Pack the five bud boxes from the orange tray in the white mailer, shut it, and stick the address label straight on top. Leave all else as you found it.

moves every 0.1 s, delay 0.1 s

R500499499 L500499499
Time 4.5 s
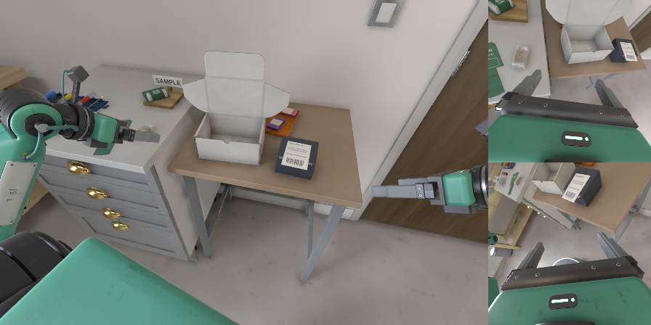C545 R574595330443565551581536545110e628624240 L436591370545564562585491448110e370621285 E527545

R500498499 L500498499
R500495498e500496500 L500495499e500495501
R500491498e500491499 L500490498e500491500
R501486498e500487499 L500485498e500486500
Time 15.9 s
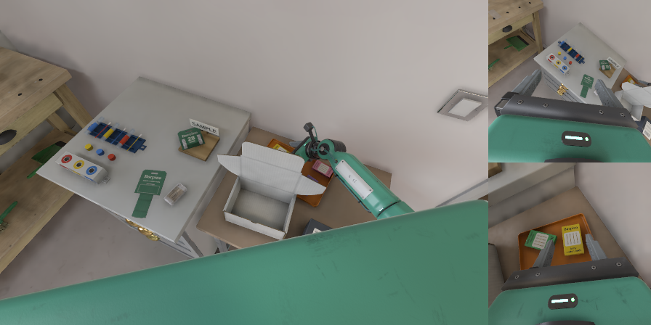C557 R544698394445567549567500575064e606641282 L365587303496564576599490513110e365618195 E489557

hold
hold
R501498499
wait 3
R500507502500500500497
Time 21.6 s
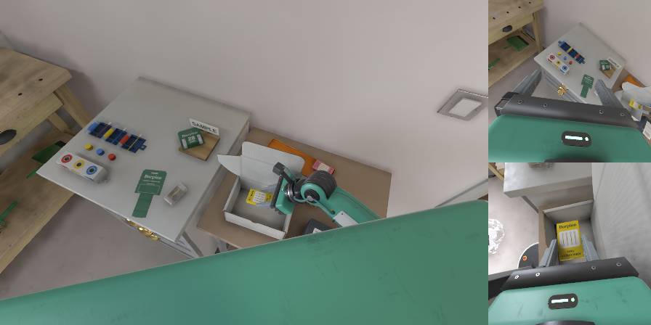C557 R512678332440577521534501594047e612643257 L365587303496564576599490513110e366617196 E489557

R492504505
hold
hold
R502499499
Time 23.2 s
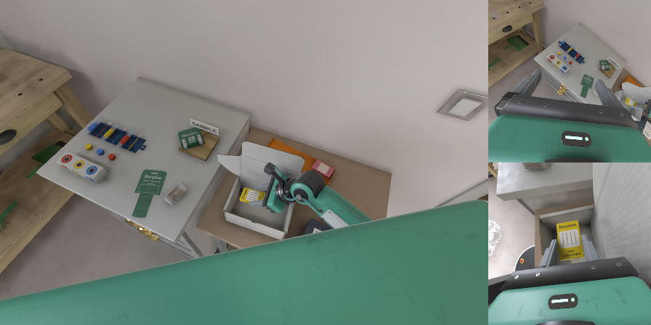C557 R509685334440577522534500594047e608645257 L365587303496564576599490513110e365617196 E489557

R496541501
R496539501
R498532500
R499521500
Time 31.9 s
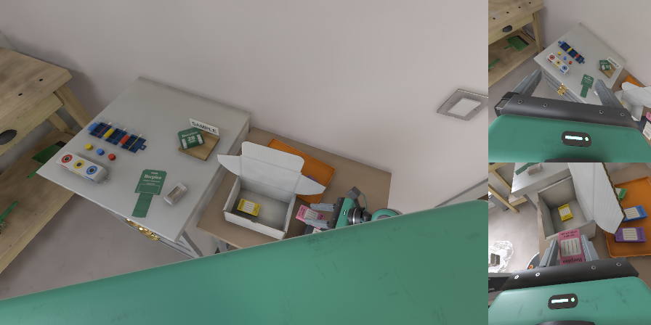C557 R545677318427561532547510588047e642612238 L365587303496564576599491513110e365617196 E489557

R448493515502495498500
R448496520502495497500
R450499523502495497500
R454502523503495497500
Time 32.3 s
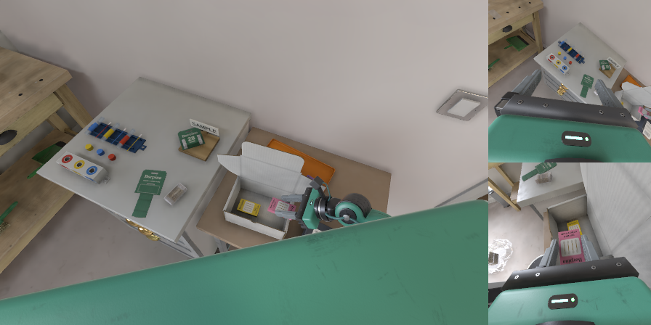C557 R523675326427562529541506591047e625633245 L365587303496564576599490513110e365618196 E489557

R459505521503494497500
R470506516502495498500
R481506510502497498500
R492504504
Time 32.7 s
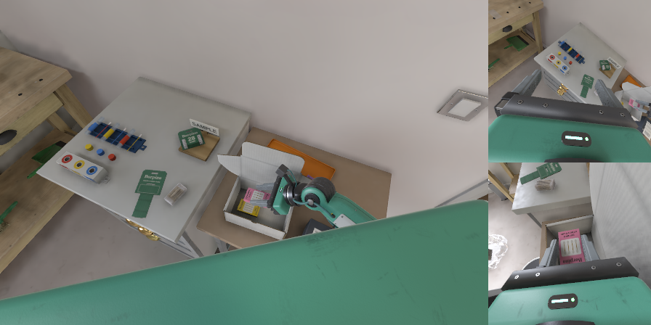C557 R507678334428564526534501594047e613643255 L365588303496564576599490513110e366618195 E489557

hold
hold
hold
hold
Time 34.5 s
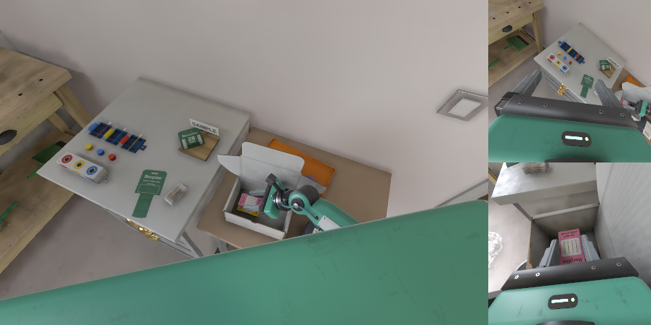C557 R504697336428564526534500594047e607645256 L365587303496564576599490513110e366618196 E489557

R499519500
R500510500500499500513
hold
R501500500500500500500
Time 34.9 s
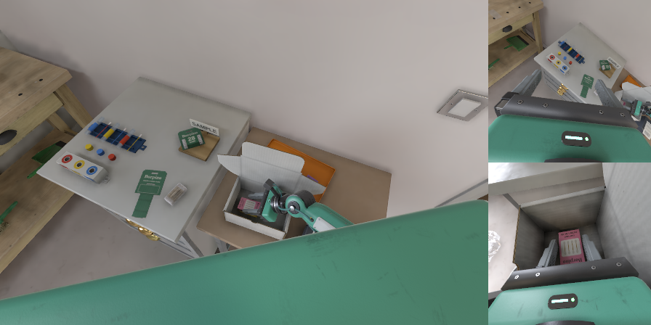C557 R504702336428564525533500594060e606646257 L365587303496564576599490513110e366618196 E489557

hold
hold
R501499499
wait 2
R502491499
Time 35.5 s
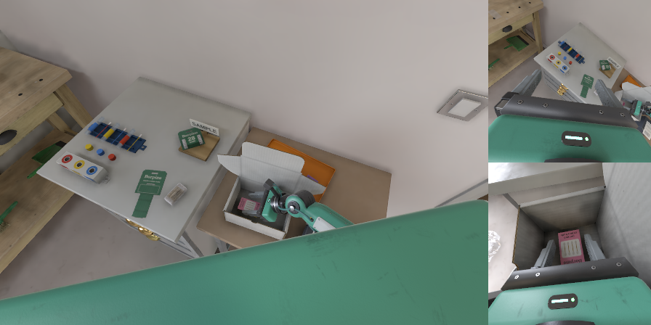C557 R504702336428565526533500594060e606646257 L365587303496564576599490513110e366618196 E489557

R504481498
R506467497
R509457495500500501509
R514457488499500501500
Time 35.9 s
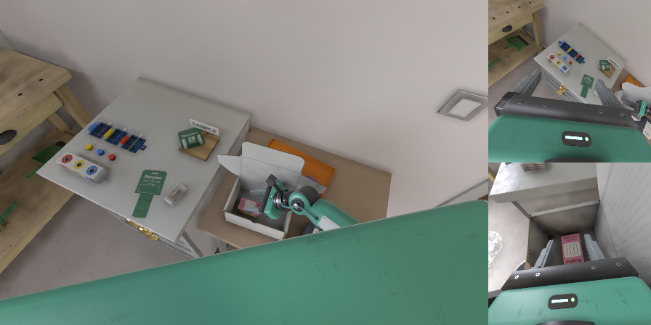C557 R506690335428564526534500594060e611644256 L365587303496564577599490513110e366618196 E489557

R521462481497501502536
R530474473496501503500
R538485467495501504500
R544495467495502504500e543462475
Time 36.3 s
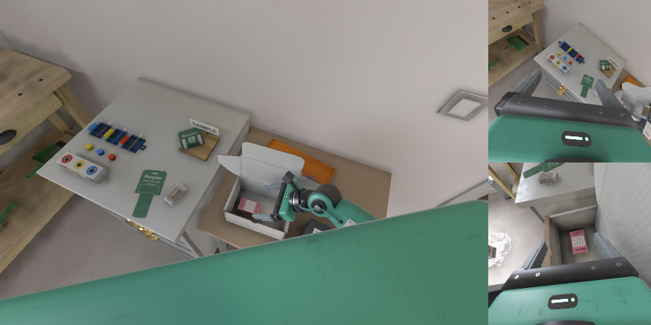C557 R517678325426563523535506594096e625634248 L365587303496564577599490513110e366618196 E489557

R548500471496502503500e543457478
R550503477497502503500
R553506484497503503500
R554509493498503502500
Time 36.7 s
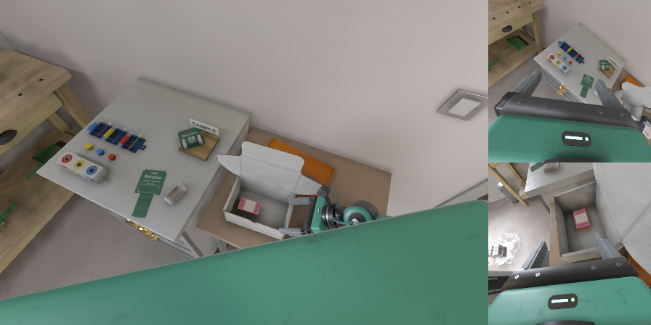C557 R538679315424561522538513592096e642613242 L365587303496564577599490513110e365617196 E489557

R554511501499503502500e520467494
R551512511499503502500e506486487
R547513519500503501500
R540513530501503501500
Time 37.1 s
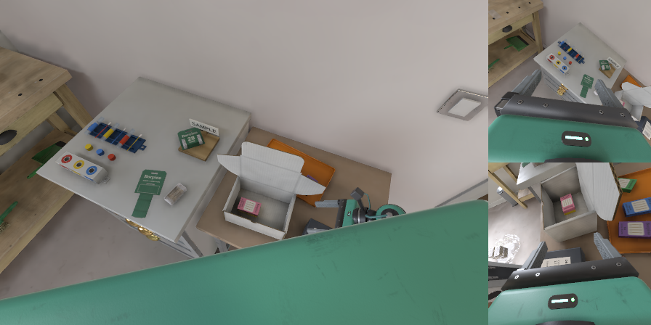C557 R560684319424560525541515590096e647605239 L365587303496564577599490513110e365618196 E489557

R531513539501503501500
R521512548501503500500
R512511552502503499500
R502510554503503499500
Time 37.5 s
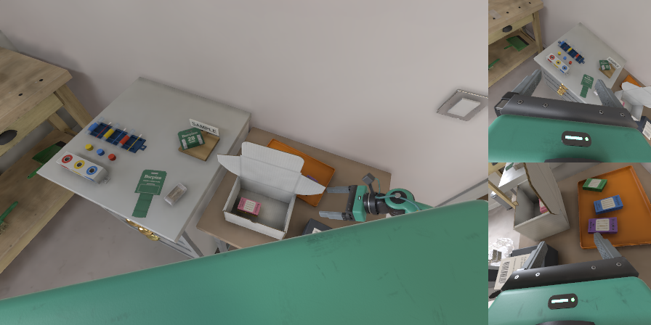C557 R570689338424558529545514588096e642614246 L365587303496564576599490513110e365618196 E489557

R493509553504503499500
R484507551505502498500
R478507549505502498500
R474509544505502498500
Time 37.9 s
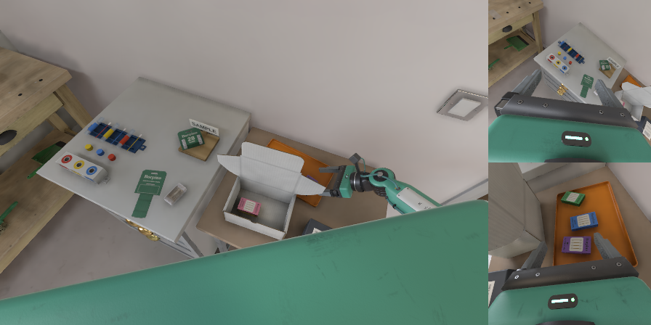C557 R564693361426558535548507588096e633625261 L365587303496564576599491513110e365618196 E489557

R473511536505502497500
R478510525505501498500
R485508515503501499500
R493505506
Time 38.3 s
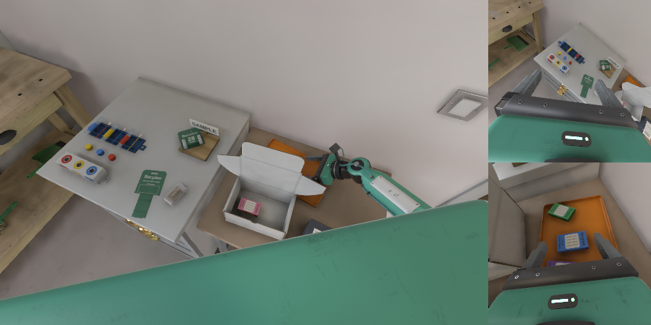C557 R555698373428557540549501587096e624633270 L365587303496564576599490513110e366618195 E489557

R499501501501500499500
hold
hold
R497506501500500500497
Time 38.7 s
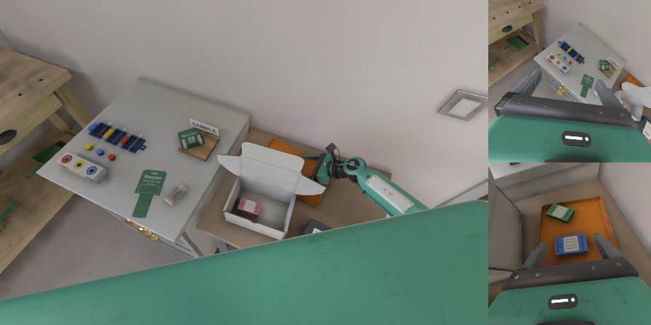C557 R554699374429557540549500587096e623633270 L365587303496564576599490513110e365618196 E489557

R494513503500500500496
R492517503
R493516503500500500497
R494514503
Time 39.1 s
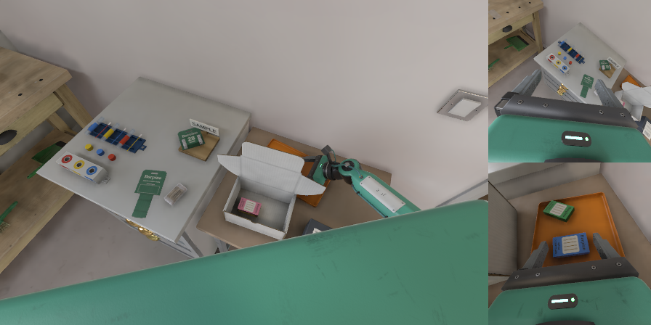C557 R551705375429557540549500587089e618637272 L365587303496564576599490513110e365618195 E489557

R495512502
R497507500
hold
hold
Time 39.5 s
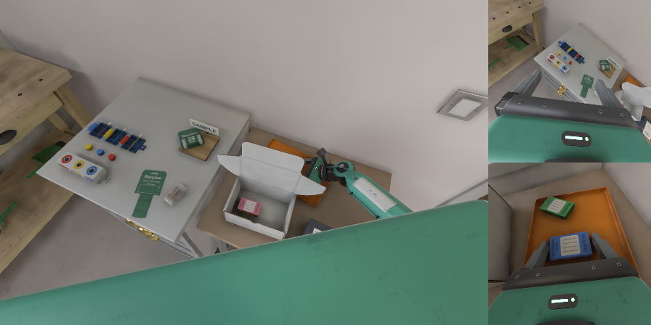C557 R550708376429557540549500587089e615638273 L365587303496564576599490513110e366618195 E489557

R501499499500500500497
R501499499500500500496
hold
R500499500500500500497
hold
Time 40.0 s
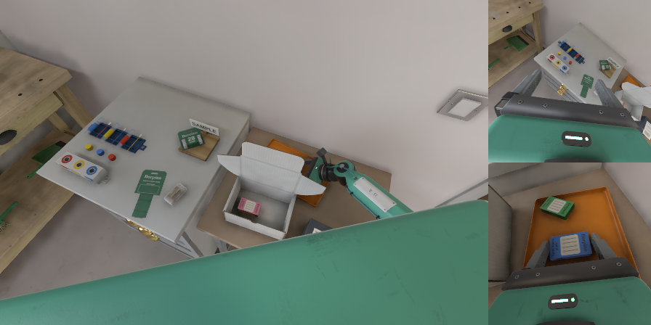C557 R550708376429558540549500587082e615638273 L365587303496564576599490513110e365618195 E489557

R500499499500500500497
hold
R501500499500500500497
hold
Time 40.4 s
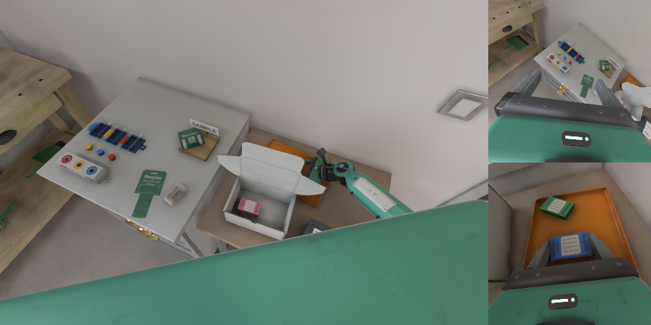C557 R550708376429558540549500587078e615638273 L365587303496564576599490513110e365618195 E489557

hold
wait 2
R501496499
R503490498
R507482493501499501500
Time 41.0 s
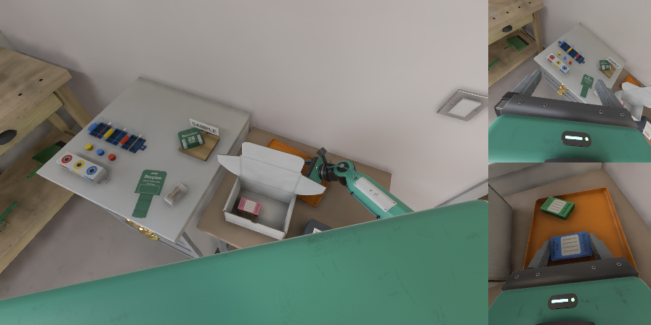C557 R550707376429558540549500587077e617637273 L365587303496564576599490513110e366618195 E489557

R513476486501498501500e519490486
R520474475501496501500
R525475466501495501500
R528479459501495500500
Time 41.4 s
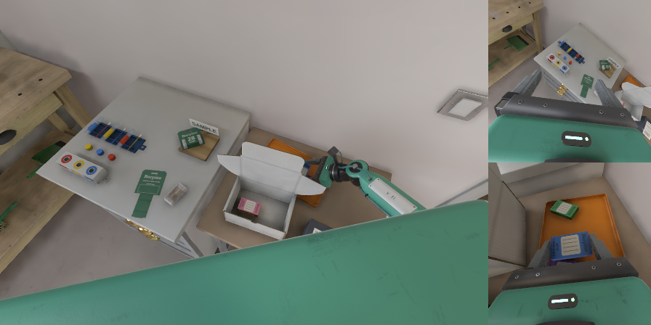C557 R558696366426557537545499589077e627631264 L365587303496564576599490513110e365618196 E489557

R528482455501495500500
R526484452500495501500
R522486451500495501500
R517487449501496501500
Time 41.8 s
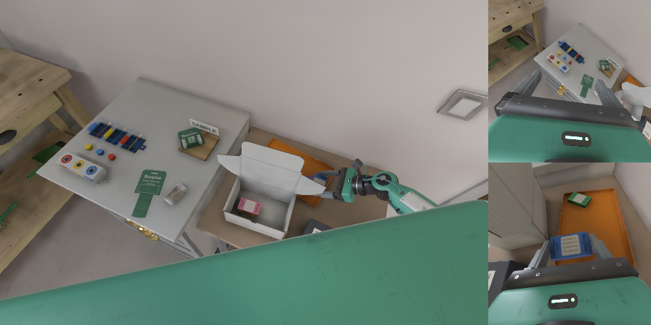C557 R568690347424556532538499592077e639619250 L365587303496564577599490513110e365618196 E489557

R512487448501496501500
R502487449500496501500
R491488451500497500500
R476489459500497500500e503487477
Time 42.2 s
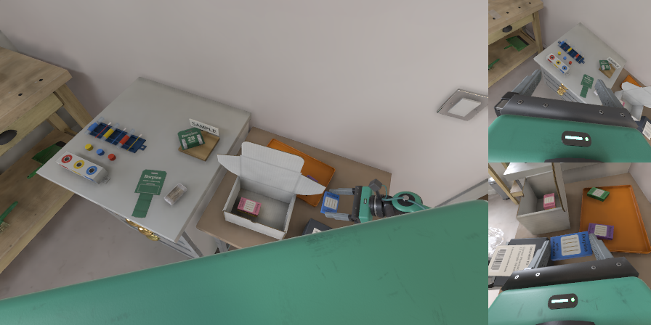C557 R569684325422556529534499594077e644609235 L365587303496564577599490513110e365617196 E489557

R464490468500497500500e502493489
R455491481
R450493491500498500500
R447493502
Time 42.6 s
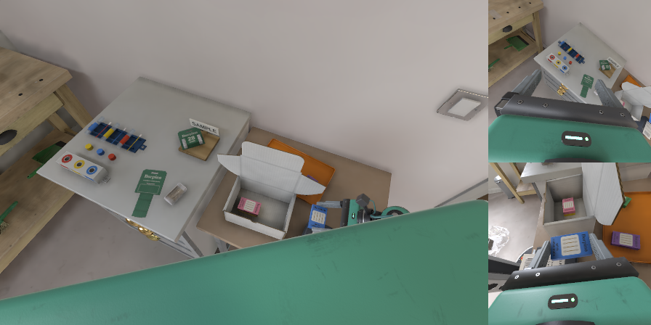C557 R551681316421556526531498595077e645608236 L365587303496564577599490513110e365617196 E489557

R447494509e488526527
R448495514e476537520
R448495517499500500500e467544515
R450495520e460546514
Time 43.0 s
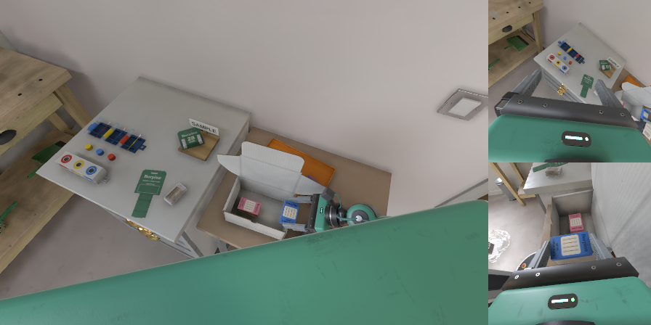C557 R529679321421556526530499595077e636622245 L365587303496564576599491513110e365617196 E489557

R453498523499501500500e456544514
R456501525499502499500
R460503525
R471504519500502500500
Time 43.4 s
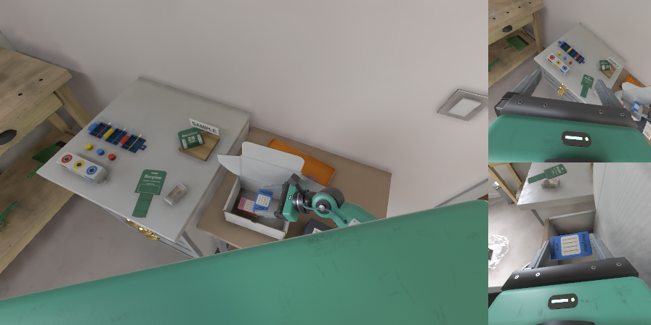C557 R510680332422557526532500595077e617639252 L365587303496564576599490513110e365617196 E489557

R482504512
R494503504500501500500
R499500501
hold
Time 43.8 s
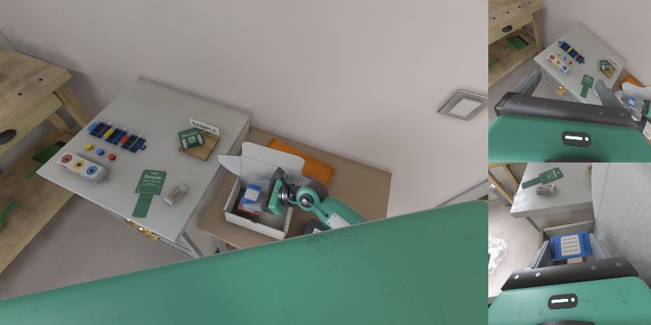C557 R505681335423557527533500594077e612643254 L365587303496564576599490513110e365618196 E489557

hold
R500511500
R498522500
R497530500
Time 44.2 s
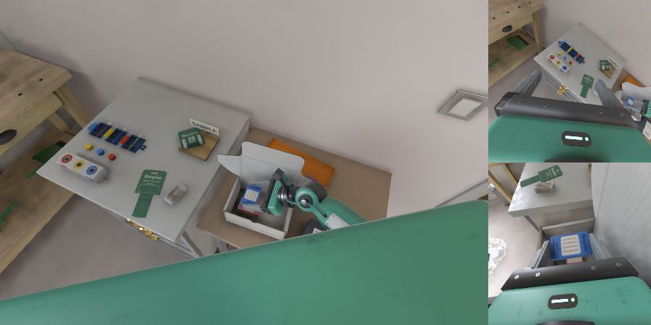C557 R504686336423557528534500594077e611644254 L365587303496564576599490513110e365617196 E489557

R497532500
R497530500
R498525500
R499518500
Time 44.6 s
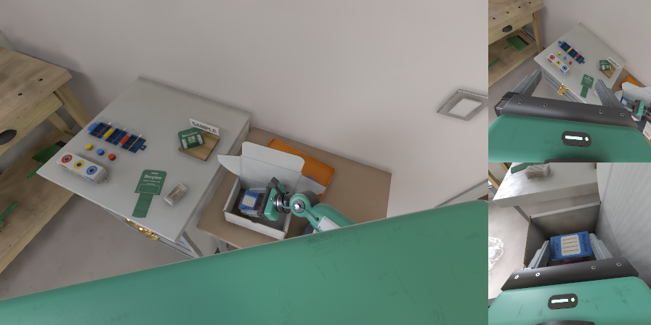C557 R503698336423557528534500594077e607645256 L365587303496564576599490513110e365617196 E489557

R499512499500500500514
R500506500
hold
hold
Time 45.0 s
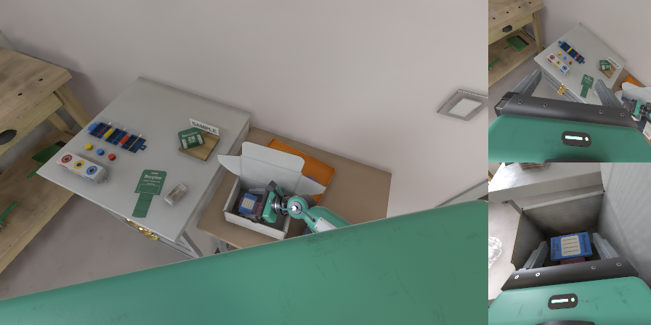C557 R502702336423557528533500594091e606646256 L365587303496564576599490513110e365617196 E489557

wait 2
R502492498
R503482498
R505469497500500499500
R504458496500499498500
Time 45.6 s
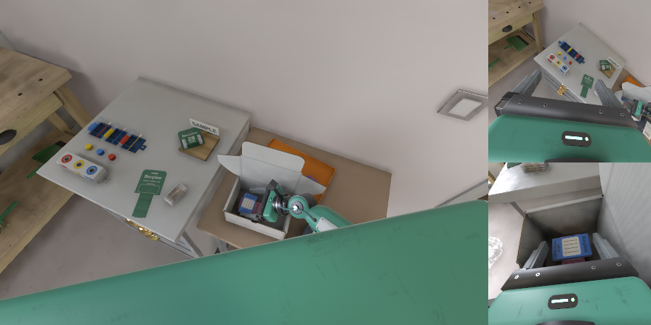C557 R503697336423557528534500594091e608645255 L365587303496564576599490513110e365617196 E489557

R498453495501497495500
R490452495501495492468
R481455496501493489500
R475456497501492487500
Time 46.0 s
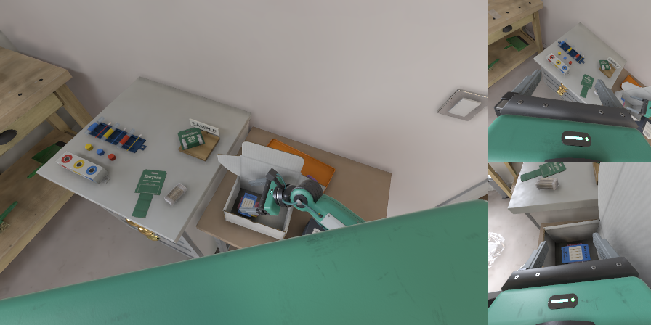C557 R500677334427564524529496596091e607645259 L365587303496564577599490513110e365617196 E489557

R473458500500492487500e467510540
R472458504500493488500
R472460510500493489500
R474461515499492489500
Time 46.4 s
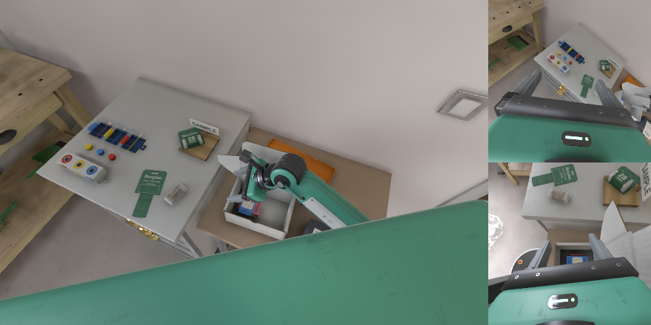C557 R489660335438577518517491598059e592649278 L365587303496564576599490513110e366618196 E489557

R477463523499492490500
R480467529499493491500
R487474536498493493500e467481551
R494480542498493494500e474479545
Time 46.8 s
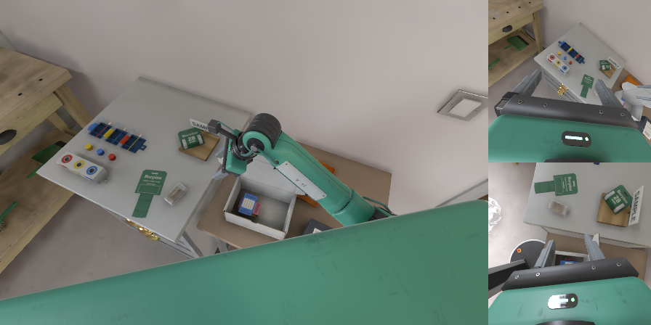C557 R479645346448585511505491599059e576642302 L365587303496564576599490513110e366618195 E489557

R504489545498493494500e485478538
R512498546499493495500e495478530
R521508544499494496500e504482521
R528516539498494497500e510486515
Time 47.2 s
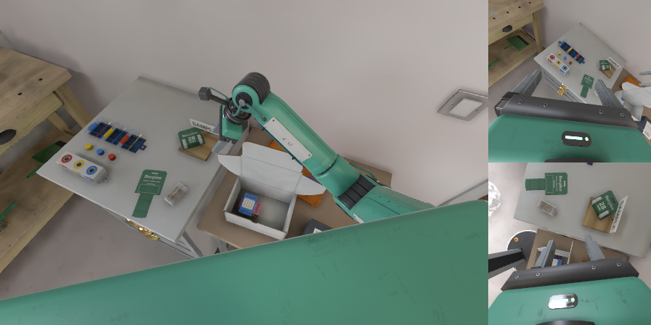C558 R481642366455589503494494600059e574633316 L365587303496564576599490513110e366618195 E489557

R533522534498493498500e514490509
R535525529499493499500e515493505
R537529523499494500500
R538531519498494500500
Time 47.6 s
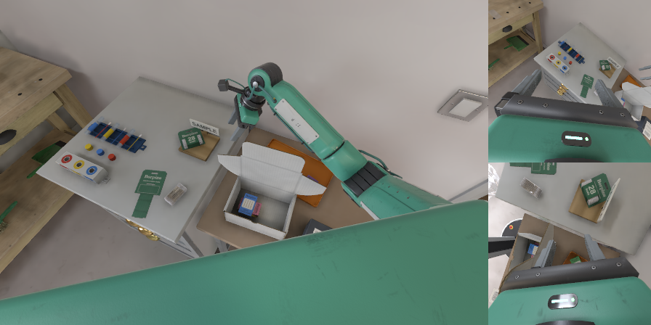C558 R494652380458590496484497599059e580630318 L365587303496564576599490513110e366618195 E488557

R537533514498493501500
R537535510498493502500
R537538506498493503500e512503492
R535540503498493504500e509504491
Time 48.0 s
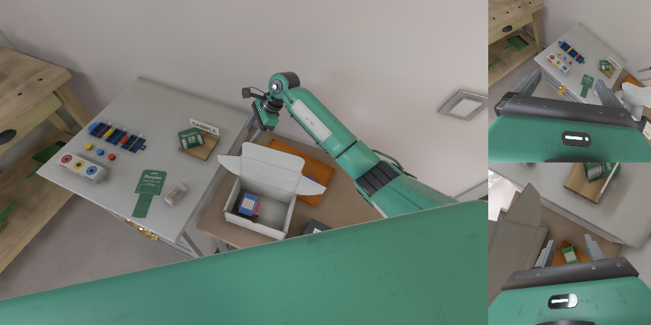C558 R510667386457589488474500597059e587630316 L365587303496564577599490513110e366618195 E489557

R531542499498493505500e507504492
R528543496499492505500e504504493
R521543494499492505500e498505495
R514541493499493506500
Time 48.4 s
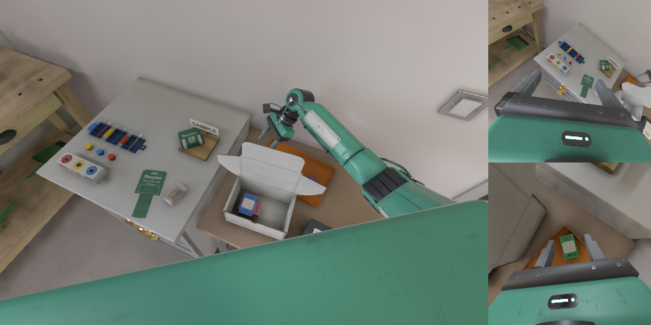C558 R522686386452585480463501593059e589632313 L365587303496564577599490513110e366618195 E489557

R507532494499495505500
R504521495499496503500
R501510497
hold
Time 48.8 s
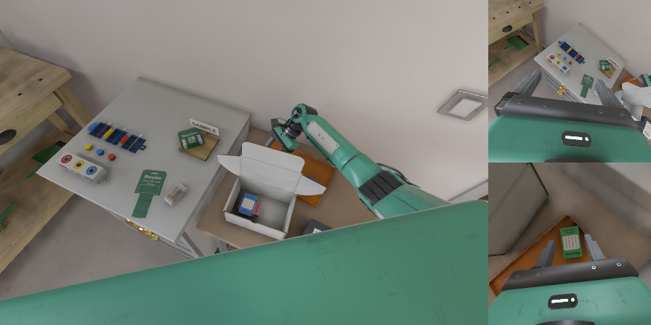C558 R525698384448582475456500590059e586633313 L365587303496564576599490513110e366618195 E489557

hold
hold
hold
R499506499500501500500
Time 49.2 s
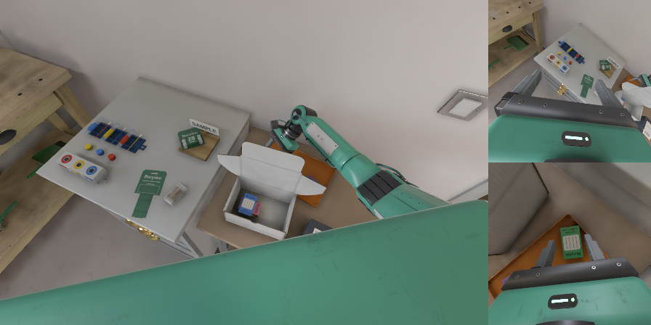C558 R525698384448582475456500590059e586633313 L365587303496564576599490513110e366618195 E489557

R497514499500502500500
R495518497
R495517497
R496515497
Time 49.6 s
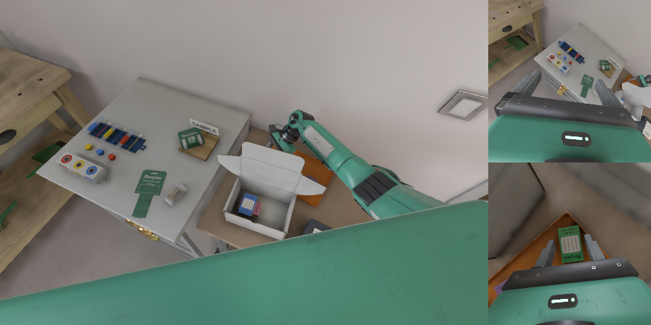C558 R523705383448582475458500591059e583634313 L365587303496564576599490513110e366618195 E489557

R498512498
R500506499
R500501499
hold
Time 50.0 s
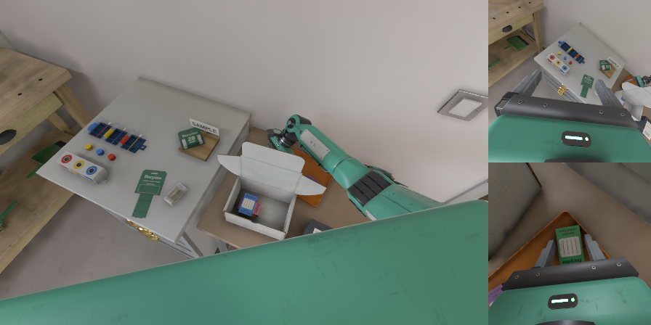C558 R522709383448582476458500591059e581634313 L365587303496564576599490513110e366618195 E489557

R501499499500501500497
hold
R501499499500500500497
hold
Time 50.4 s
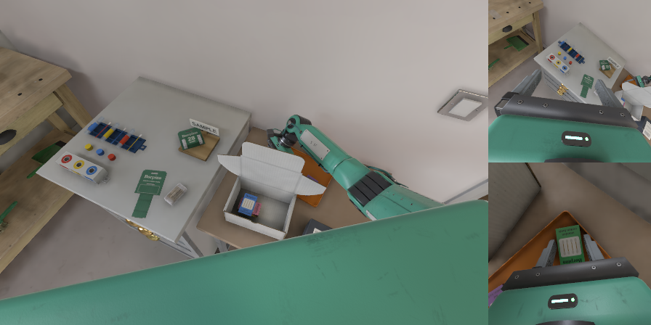C558 R522709383448582476458500591053e581634313 L365587303496564576599490513110e366618195 E489557

R500499499501500500497
hold
R501499499500500500497
hold
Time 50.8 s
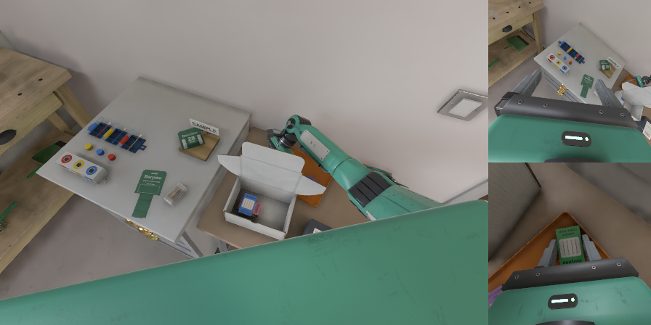C558 R522709383448582476458500591048e581634313 L365587303496564576599490513110e366618195 E489557

R501499499500500500497
hold
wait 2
R501496500
R502490500
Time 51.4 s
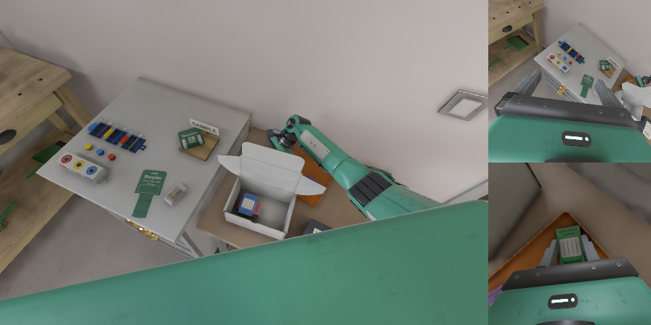C558 R522708383448582476458500591046e581634313 L365587303496564576599490513110e366618195 E489557

R502479500500503500500
R501469501500506499500e514501492
R499458501500510497500e516502491
R496451502501514496500e517500492
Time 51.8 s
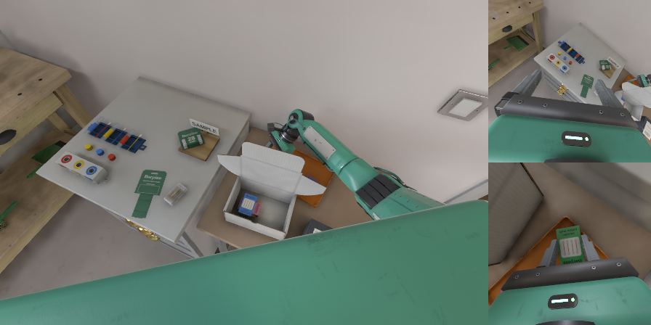C558 R522696383448583481466501594046e587635310 L365587303496564576599490513110e366618195 E488557

R491449500501516496500e514499494
R487449500501516496500e508498498
R482452498500515496500e502499501
R478453496501514497500e496499504
